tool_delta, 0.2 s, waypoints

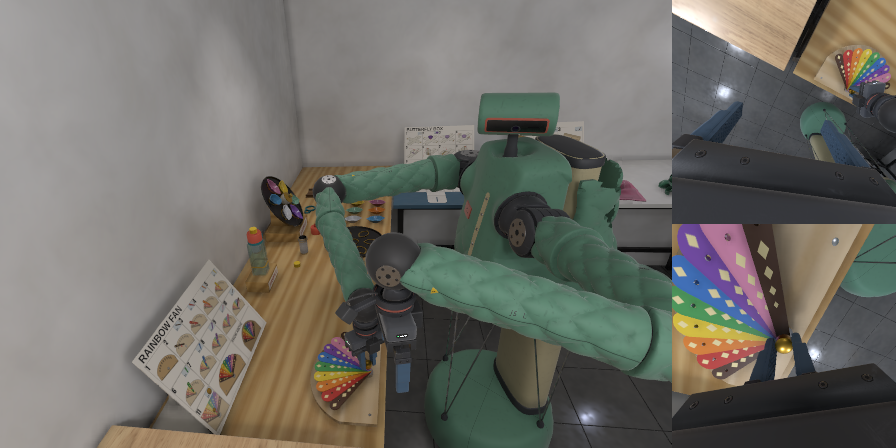R 27 876 791, 0 100 0, 89 0 46, 22. L 66 552 507, 0 100 0, -9 0 100, 110. Base. Camera 934, -3 47 88, 100 7 0

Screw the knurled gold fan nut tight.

R499500500500500556490 L500500500500500500500 B500500500
